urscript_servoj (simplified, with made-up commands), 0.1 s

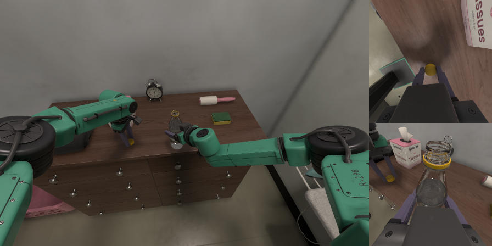R joints 78 41 -116 100 -7 -33 100, 583 -20 102, 75 40 -53, 48 -88 0, 60. L joints 92 18 -122 54 111 -66 103, 591 187 42, 0 0 -100, 95 -31 0, 31. Torso joints 826. Camera 137 -10 599, 69 -8 -72, -12 -99 0
right: servoj([1.3583, 0.7141, -2.0328, 1.7538, -0.1203, -0.5696, 1.7410])
right: rq_move(63)
left: servoj([1.5991, 0.3097, -2.1309, 0.9389, 1.9366, -1.1460, 1.7947])
left: rq_move(157)
set_torso([0.826])

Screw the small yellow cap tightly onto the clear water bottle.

right: servoj([1.3789, 0.6628, -2.0399, 1.7548, -0.0795, -0.6093, 1.7366])
right: rq_move(75)
left: servoj([1.7389, 0.3482, -2.1600, 1.0463, 1.9928, -1.2044, 1.9284])
left: rq_move(170)
set_torso([0.827])
